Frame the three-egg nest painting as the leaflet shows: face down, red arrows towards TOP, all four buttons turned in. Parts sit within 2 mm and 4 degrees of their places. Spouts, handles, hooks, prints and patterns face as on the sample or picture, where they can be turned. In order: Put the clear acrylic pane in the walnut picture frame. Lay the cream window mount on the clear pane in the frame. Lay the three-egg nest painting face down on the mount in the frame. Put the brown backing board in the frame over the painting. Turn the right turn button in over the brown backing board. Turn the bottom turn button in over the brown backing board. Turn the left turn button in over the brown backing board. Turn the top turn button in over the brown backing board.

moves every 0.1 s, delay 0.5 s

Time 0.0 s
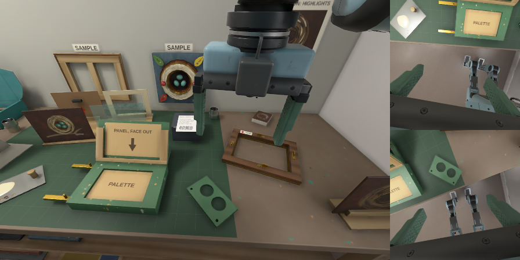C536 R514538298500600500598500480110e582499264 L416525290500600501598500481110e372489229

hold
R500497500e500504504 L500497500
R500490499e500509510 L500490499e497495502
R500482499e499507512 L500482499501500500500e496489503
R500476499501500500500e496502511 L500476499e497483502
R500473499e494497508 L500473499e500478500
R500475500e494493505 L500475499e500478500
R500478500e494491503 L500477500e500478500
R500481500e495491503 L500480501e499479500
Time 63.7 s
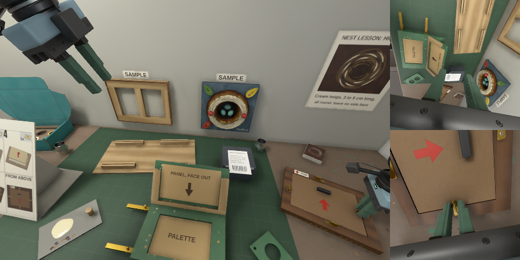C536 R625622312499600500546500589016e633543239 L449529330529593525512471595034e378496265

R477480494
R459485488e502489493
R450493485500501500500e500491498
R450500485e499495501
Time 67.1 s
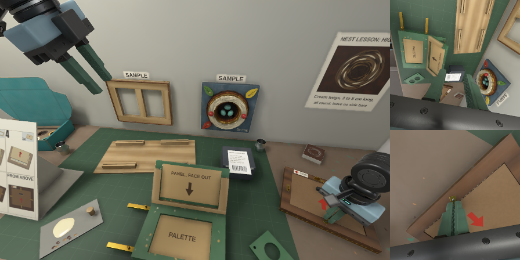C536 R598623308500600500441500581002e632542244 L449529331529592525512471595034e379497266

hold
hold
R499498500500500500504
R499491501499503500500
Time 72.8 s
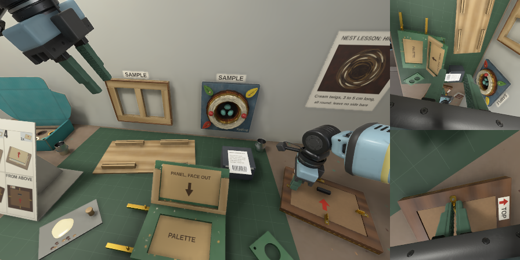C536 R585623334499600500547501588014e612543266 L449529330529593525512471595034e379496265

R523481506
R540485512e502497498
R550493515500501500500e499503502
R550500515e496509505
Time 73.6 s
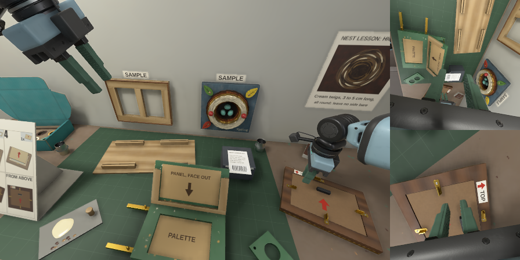C536 R596615338499600500547500589020e613541265 L449529331529592525512471595034e379496265

hold
hold
R499506502501500499500
R499511503
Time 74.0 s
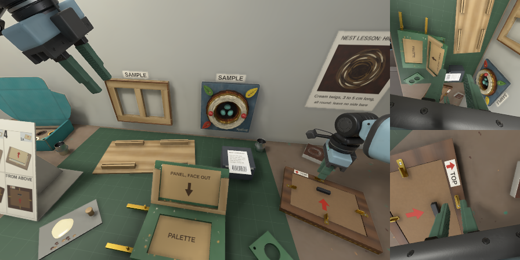C536 R611617343499600499548501588020e611545268 L449529331529592525512471595034e379496265

R499514502501500499500
R500513501501500499480
R500509500500500500500
R500503500
hold
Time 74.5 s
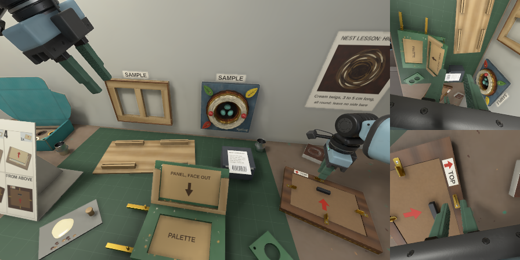C536 R612617343499600500548500588020e610546268 L449529331529592525512471595034e379496265

R500501500
R500508500
R500514500500498500500
R499516498500487500500
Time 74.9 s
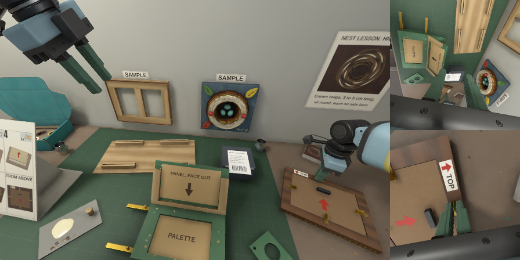C536 R611623344500600500548499588003e609548269 L449529331529592525512471595034e379496265

R499516497500473500500
R499516495499460500500e505503496
R499516494499452500500
R501516493499446500500
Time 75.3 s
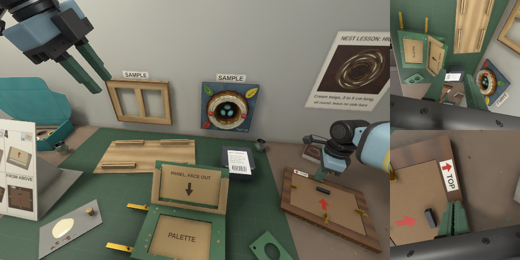C536 R612623344500600501547499588002e609549270 L449529331529592525512471595034e379497266

R502516493499444500500
R503516494499445500500e506507494
R504516495499447500500e504506496
R504516497499455500500e502506498
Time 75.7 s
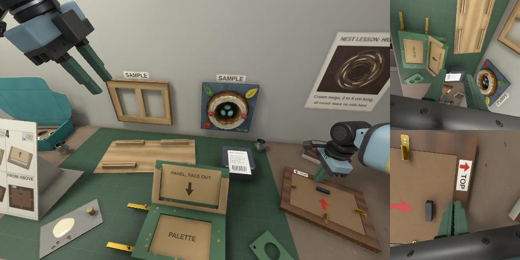C536 R611623343500600501507499600002e611549269 L449529331529592525512471595034e379497266

R503515498499465500500
R502508499
R500502500499496501514
R499500501499500501500
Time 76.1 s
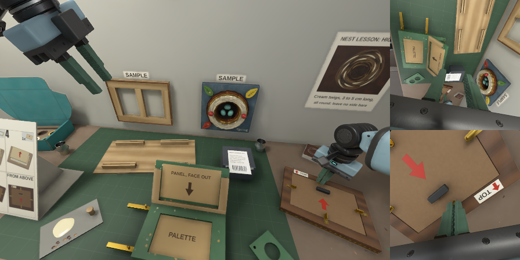C536 R612623340500600502434499575002e614549266 L449529331529592525512471595034e379497266

hold
hold
R500499499500499500524
R500492499
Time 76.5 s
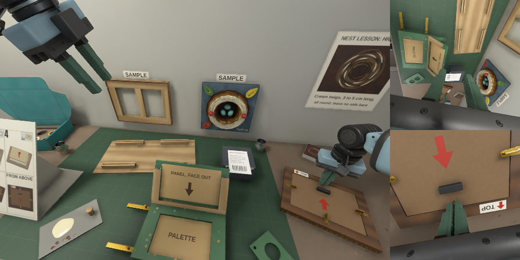C536 R613622339500600501411499546002e616549264 L449529330529592525512471595034e379496266

R498482497
R493470493
R487462488e511475486
R483459482
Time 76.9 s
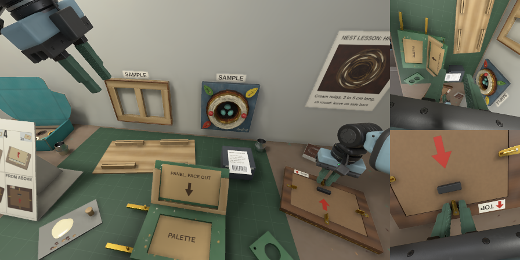C536 R613622339499600501411499546023e615549264 L449529330529592525512471595034e379496265

R481463480
R483474482
R488483487
R494492493
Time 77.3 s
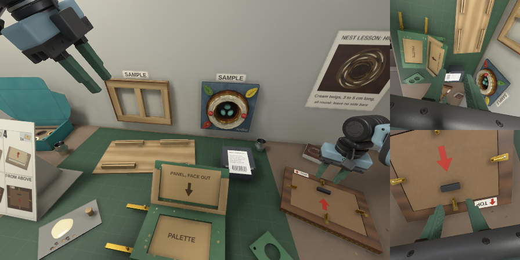C536 R611613337499600501411499546040e618545261 L449529330529592525512471595034e379496265

hold
hold
hold
hold
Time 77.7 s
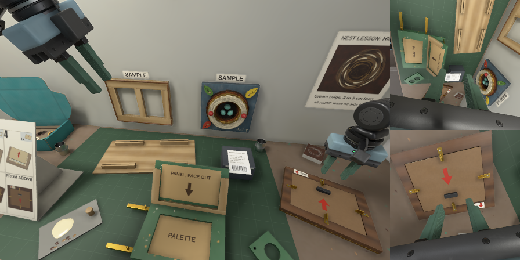C536 R604599329499600501411499546040e623536255 L449529331529592525512471595034e379496265

hold
R500501500
hold
hold
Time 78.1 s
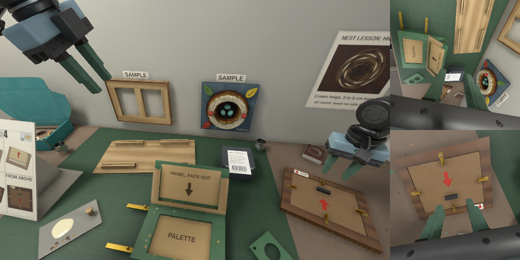C536 R603597328499600501411499546040e623535253 L449529331529592525512471595034e379496265

R500501500
hold
hold
hold
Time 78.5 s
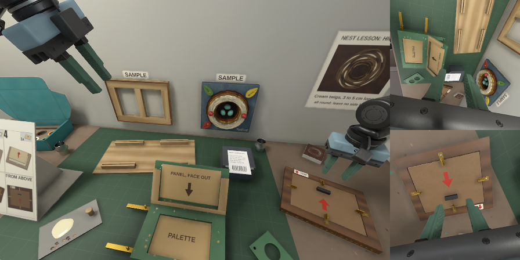C536 R603597328499600500411499546040e623535253 L449529331529592525512471595034e379496265

hold
hold
hold
hold
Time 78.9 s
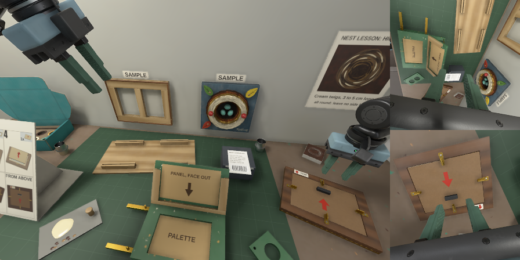C536 R603597328499600500411499546040e623535253 L449529331529592525512471595034e379496265

done
